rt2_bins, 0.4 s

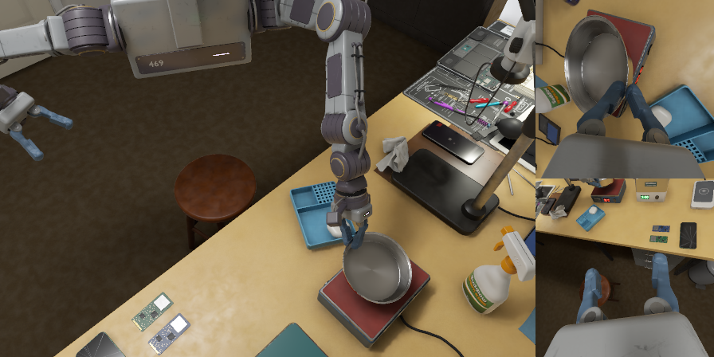R 326 -291 1071, 47 67 -58, 82 -57 1, 72. L 573 260 880, 51 -1 -86, -74 -52 -43, 3. Base. Camera 940 -4 1662, -58 13 -80, 22 98 0

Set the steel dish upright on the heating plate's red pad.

0 128 128 128 128 128 128 0 132 132 105 133 119 120 255 128 128 128
